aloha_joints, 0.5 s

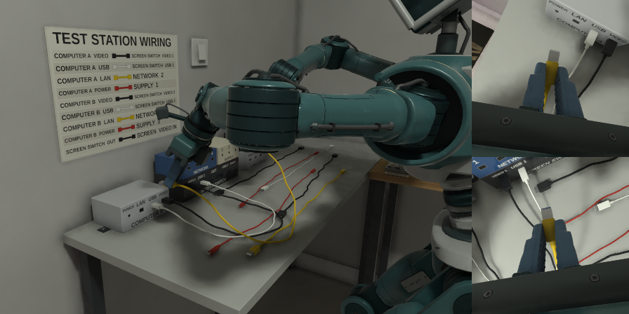R joints 110 2 -101 96 -100 86 -75, 463 53 187, 48 -10 -87, -19 -98 1, 13. L joints 102 67 -104 114 -113 73 -114, 504 329 144, 47 12 -87, 24 -97 -1, 13. Torso joints 326. Base. Camera -28 906 420, 51 -81 -27, -84 -54 1
[1.785, 1.172, -1.811, 1.998, -1.979, 1.270, -1.998, 0.12, 1.914, 0.040, -1.762, 1.679, -1.746, 1.493, -1.314, 0.12, 0.326, 0.000, 0.000, 0.000]

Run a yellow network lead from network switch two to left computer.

[1.681, 1.090, -1.817, 1.758, -1.917, 1.024, -2.354, 0.00, 1.795, -0.026, -1.798, 1.306, -1.810, 1.286, -1.748, 0.00, 0.326, 0.000, 0.000, 0.000]
